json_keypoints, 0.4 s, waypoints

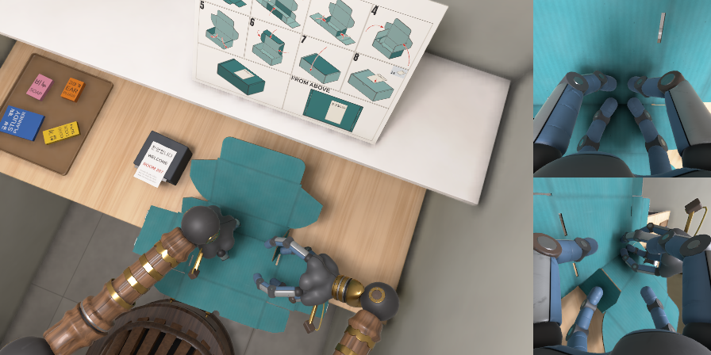R 584 -271 98, -3 87 -50, 69 37 62, 100, tips 0 -60 179, 60 0 179, 0 60 179, -62 0 179. L 603 -94 21, 0 1 -100, -73 69 1, 31, tips 0 26 179, 26 1 178, 0 -25 178, -26 1 178. Base. Camera 573 -261 1134, 21 8 -97, 35 -94 0
{"right": {"points": [586.7, -375.1, 157.7, 542.1, -293.3, 61.2, 625.2, -248.7, 134.9], "thumb": [0.0, -59.6, 178.6], "index": [59.7, 0.0, 178.6], "middle": [0.0, 59.7, 178.6], "ring": [-61.6, -0.4, 179.1]}, "left": {"points": [603.1, -94.9, 140.5, 584.1, -76.7, 20.7, 621.2, -111.6, 20.4], "thumb": [0.0, 25.6, 178.5], "index": [25.5, 0.5, 178.4], "middle": [-0.4, -24.9, 178.2], "ring": [-25.6, 0.5, 178.4]}, "base": [0.0, 0.0, 0.000]}

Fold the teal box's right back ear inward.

{"right": {"points": [596.1, -341.4, 130.4, 549.7, -249.1, 44.8, 633.5, -212.8, 122.5], "thumb": [0.0, -59.8, 178.7], "index": [60.0, 0.0, 178.7], "middle": [0.0, 60.0, 178.7], "ring": [-58.1, -0.5, 179.0]}, "left": {"points": [601.4, -93.7, 127.6, 581.8, -74.4, 7.7, 621.0, -111.2, 7.5], "thumb": [0.0, 26.3, 178.8], "index": [25.5, -1.5, 179.4], "middle": [0.6, -28.0, 180.2], "ring": [-26.6, -1.5, 179.4]}, "base": [0.0, 0.1, 0.000]}
